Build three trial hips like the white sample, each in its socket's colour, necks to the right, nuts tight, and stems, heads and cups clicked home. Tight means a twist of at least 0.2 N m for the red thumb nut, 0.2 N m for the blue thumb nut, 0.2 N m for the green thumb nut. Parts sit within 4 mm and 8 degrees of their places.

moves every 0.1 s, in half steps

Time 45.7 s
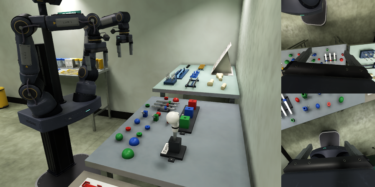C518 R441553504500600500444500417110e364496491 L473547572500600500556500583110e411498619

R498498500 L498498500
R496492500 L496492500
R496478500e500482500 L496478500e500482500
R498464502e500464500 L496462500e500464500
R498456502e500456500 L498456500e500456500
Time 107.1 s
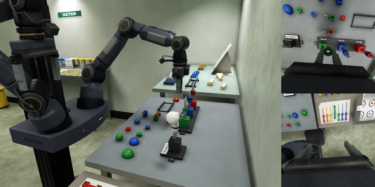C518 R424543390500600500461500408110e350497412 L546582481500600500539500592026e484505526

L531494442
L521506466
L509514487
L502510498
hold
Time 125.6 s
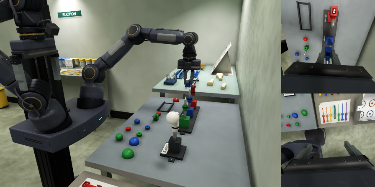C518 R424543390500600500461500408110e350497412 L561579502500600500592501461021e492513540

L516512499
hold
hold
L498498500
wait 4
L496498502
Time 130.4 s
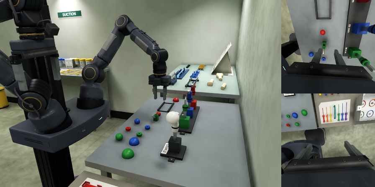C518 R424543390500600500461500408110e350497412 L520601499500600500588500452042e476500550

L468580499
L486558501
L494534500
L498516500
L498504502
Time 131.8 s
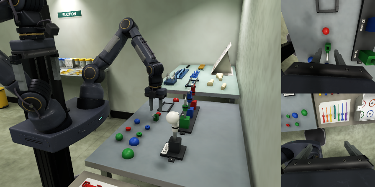C518 R424543390500600500461500408110e350497412 L516615499500600499587499451042e482504547

L498516502502498500500
L498530502
L498538500502498502500
L498538502
L498532502500500500460
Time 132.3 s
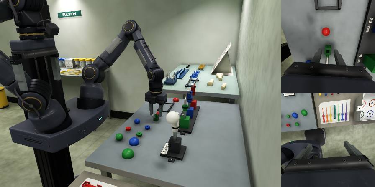C518 R424543390500600500461500408110e350497412 L516623499499600501588501453042e486508544

L498522502500500498460
L500512502500500498460
L498504502500500500465
hold
hold
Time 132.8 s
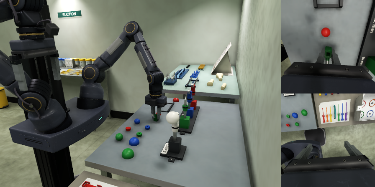C518 R424543390500600500461500408110e350497412 L516626499499600501588501453021e488509543

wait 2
L498488500
L500472500
L506446495
L515426489500498500500
L532412477500496500500
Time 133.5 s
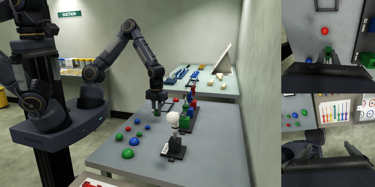C518 R424543390500600500461500408110e350497412 L517616498500600501588501453021e484505545

L547408464500496500500
L558408455500496500500e505502488
L562414453500494500500
L566420449498494500500
L569422445498494498500
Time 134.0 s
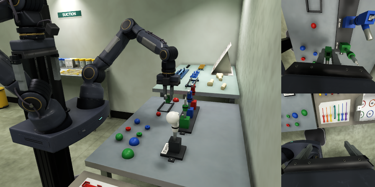C518 R424543390500600500461500408110e350497412 L531595488499600501590501457021e485506541

L568430447500494498500
L564440453500494498500
L555458460
L541480469500496498500
L524500482
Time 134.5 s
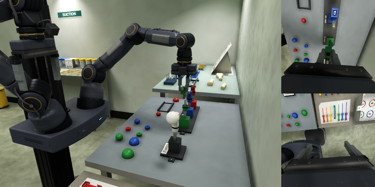C518 R424543390500600500461500408110e350497412 L549579474500600500592500461021e492513527

L511510493
L504510500
hold
hold
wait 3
L498498502
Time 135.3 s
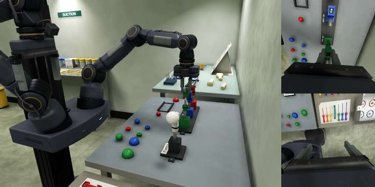C518 R424543390500600500461500408110e350497412 L550581473500600500592500462021e493515526

L496498504
hold
hold
hold
L500502500
L500506500
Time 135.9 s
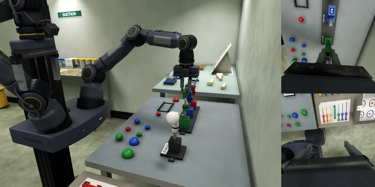C518 R424543390500600500461500408110e350497412 L550582473500600500592500462021e493515526

L500514500500500502500
L498524502
L498532502
L498536502
L498536502
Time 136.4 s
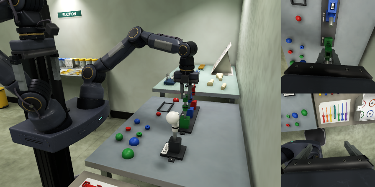C518 R424543390500600500461500408110e350497412 L550590473499600500592501462021e495517526

L500530502
L500520502
L498512502
hold
hold
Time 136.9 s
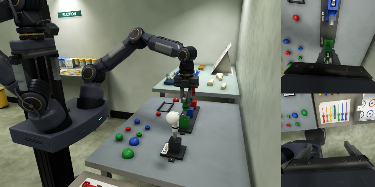C518 R424543390500600500461500408110e350497412 L550594473499600500592501462021e496518526

hold
L498498502500500500515
L498496502
hold
hold
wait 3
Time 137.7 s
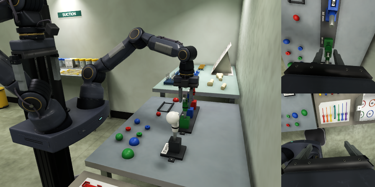C518 R424543390500600500461500408110e350497412 L550594473499600500592501462036e496518526

L500486502
L498470502
L490444501498492498500
L480426500498482498510
L458430501500464500500
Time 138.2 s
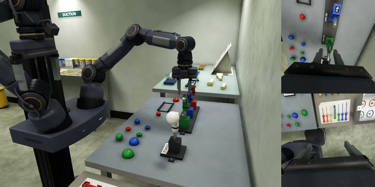C518 R424543390500600500461500408110e350497412 L547581473500600500596500471036e492513527

L436452501500444502500
L414486501500424500500
L400514502500410500500
L390538501500404502500
L392552501500404502500
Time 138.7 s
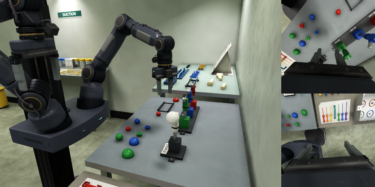C518 R424543390500600500461500408110e350497412 L522583473500600500590500544046e478500531

L398560502500408500500
L396566502500408500500
L398566502500408500500e473482488
L400568502500408502500
L402568502498410502500
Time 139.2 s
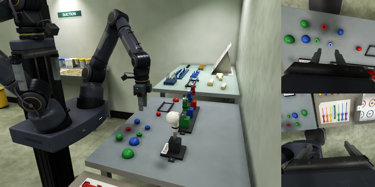C518 R424543390500600500461500408110e350497412 L495601473500600500526500597046e469494528

L404568502498414500500
L420558502500430500500
L438550501500444502500
L460538503500462502500
L480526502500482500500
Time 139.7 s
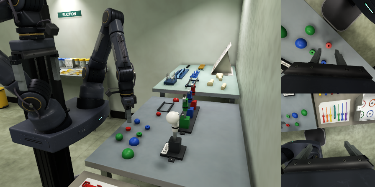C518 R424543390500600500461500408110e350497412 L479615473500600500474500597046e464493517

L492510501500494500500
hold
hold
hold
L500506502
L500516502
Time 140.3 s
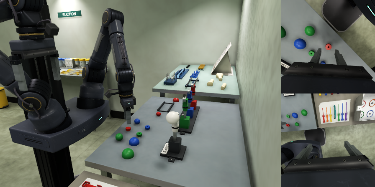C518 R424543390500600500461500408110e350497412 L478616473500600500473500596046e465493515

L500530504
L500538504
L500536504
L500530502498500500460
L500522502498500500460
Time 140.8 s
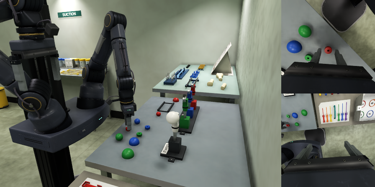C518 R424543390500600500461500408110e350497412 L478625473500600500473500596046e468497508

L500512502500500500460
L498504502
hold
L500500502498500498470
hold
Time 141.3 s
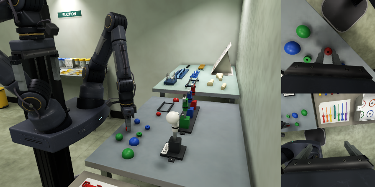C518 R424543390500600500461500408110e350497412 L478627473500600500473501596024e469498506

L500500502500500500500
hold
hold
hold
hold
L498486502
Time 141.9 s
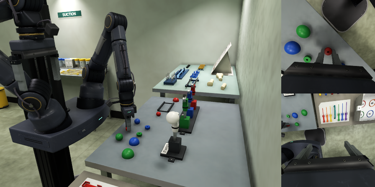C518 R424543390500600500461500408110e350497412 L478627473500600500473500596024e469498506

L500468502
L511442509500492500500
L525420518500478500500
L548414532500458500500
L571416546500442500500
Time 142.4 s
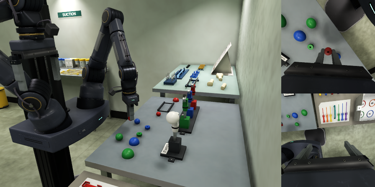C518 R424543390500600500461500408110e350497412 L484611476500600499458501591024e463491521

L586426553500430500500
L590436557500426500500
L595444560500422500500
L597450560500420500500
L599454560500418500500
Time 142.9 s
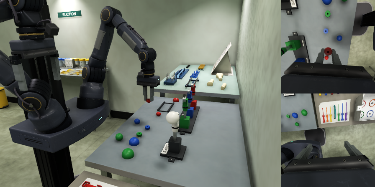C518 R424543390500600500461500408110e350497412 L509594491500600499409500542024e460489532

L599456562502416498500
L597460562502418498500
L601462562500418500500e535518493
L603464565500414500500
L603464565500414498500
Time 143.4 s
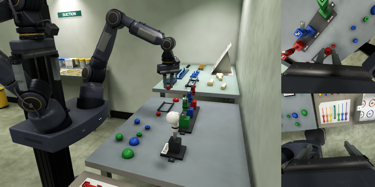C518 R424543390500600500461500408110e350497412 L536584508500600500406500465024e468493530

L601468562500416498500
L605470565500414498500
L603478563500416498500
L599484560500418498500
L588500555500426500500
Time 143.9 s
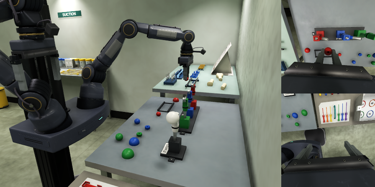C518 R424543390500600500461500408110e350497412 L564577525500600500459500409024e486507525

L571516542500442498500
L542522525500466498500
L515520511500486498500
L502512502
hold
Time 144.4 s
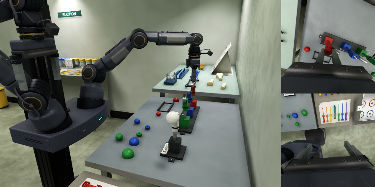C518 R424542390500600500461500408110e350497412 L574582531500600500487500401024e496518526

hold
hold
L496500500
L496504500
L496512502
L496516502
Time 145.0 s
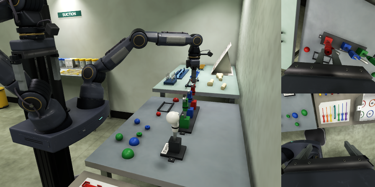C518 R424543390500600500461500408110e350497412 L574584531500600500487500401024e496518526

L498514502
L498508500
hold
L498500500
hold
hold
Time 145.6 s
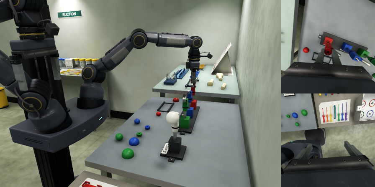C518 R424543390500600500461500408110e350497412 L574586531500600500487500401024e496518526

L498500502500550500500
L498500502500600500500
L498500500502618500500
L498500500502620500500
L498500500500618500500
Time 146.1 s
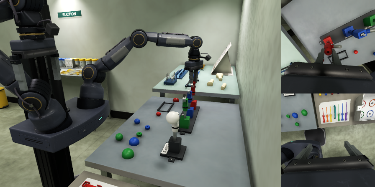C518 R424543390500600500461500408110e350497412 L574586531500600501414500449024e496518529

L498500500500620500500
L498500500500622500500
L496500500500620500500
L496500500500622502500
L496500500500622502500
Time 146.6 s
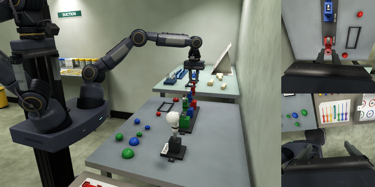C518 R424543390500600500461500408110e350497412 L574586531500600500417500555024e496518534

L496500500500622502500
L496500500500622502500
L494500500500620502500
L494500500502622502500
L494500500502620502500
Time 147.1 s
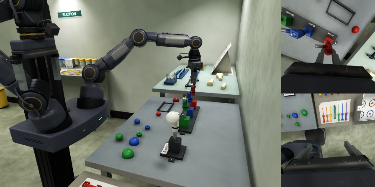C518 R424543390500600500461500408110e350497412 L574586531500600500514500599024e496518538

L494500502500622500500
L494500502500620500500
L496500502502620502500
L496500502502618502500
L496500502502620500500
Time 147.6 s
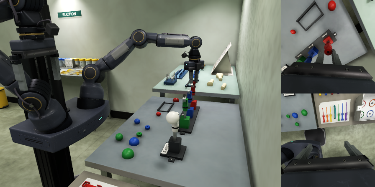C518 R424542390500600500461500408110e350497412 L574586530500600500595500532024e497520542

L496500502502620500500
L496500502500622500500
L496500502500622500500
L496500502502620500500
L498498502500622500500
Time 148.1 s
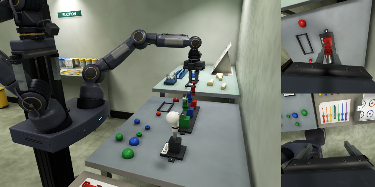C518 R424543390500600500461500408110e350497412 L574586530501600500571500429024e497521545

L498498502500622502500
L498498502502624500500
L498498502500614500500
L498498502500568500500
L498498502502526500500
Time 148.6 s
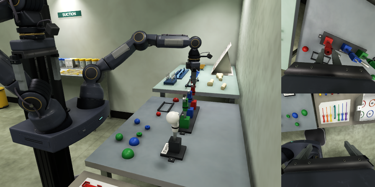C518 R424542390500600500461500408110e350497412 L574586531500600500491500400024e497523548

hold
hold
L498498500500500500510
L498498500500500500508
hold
hold
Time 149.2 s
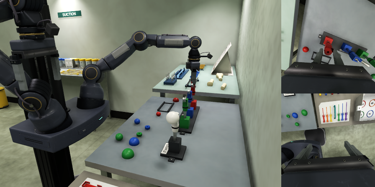C518 R424542390500600500461500408110e350497412 L574586531500600500490500401034e497523548

L498498500500494500500
L498494502500472500500
L498492502500444500500
L498492500500418498500
L498496500500398498500
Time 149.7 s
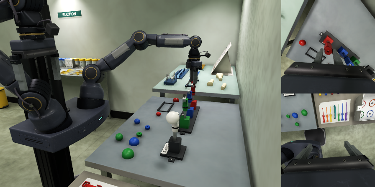C518 R424543390500600500461500408110e350497412 L574585531500600500528500404032e497522547

L498498500500390500500
L498498502500386502500
L498498502500390500500e500500494
L498498500500388500500
L498498500500386500500
